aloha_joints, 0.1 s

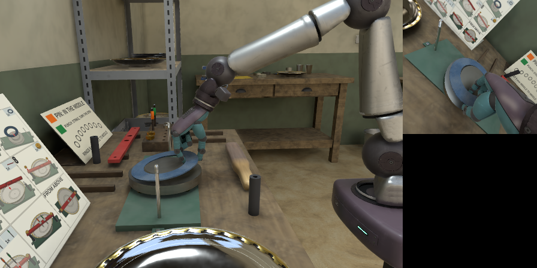R joints 30 16 17 99 11 40 -32, 535 -86 873, -14 -3 -99, 98 16 -14, 13, tips 15 26 124, 15 64 125, 7 45 62, -10 43 56, -22 42 51. Torso joints 486. Base. Camera 538 633 1147, -4 -96 -28, -100 5 -1
[0.532, 0.275, 0.297, 1.732, 0.191, 0.691, -0.550, 0.14, 0.015, 0.026, 0.124, 0.015, 0.064, 0.125, 0.007, 0.045, 0.062, -0.010, 0.043, 0.056, -0.022, 0.042, 0.051, 0.486, 0.000, 0.000, 0.000]

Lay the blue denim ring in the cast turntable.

[0.532, 0.275, 0.297, 1.729, 0.191, 0.693, -0.550, 0.17, 0.015, 0.024, 0.124, 0.015, 0.067, 0.125, 0.007, 0.045, 0.062, -0.010, 0.043, 0.056, -0.021, 0.042, 0.051, 0.486, 0.000, 0.000, 0.001]
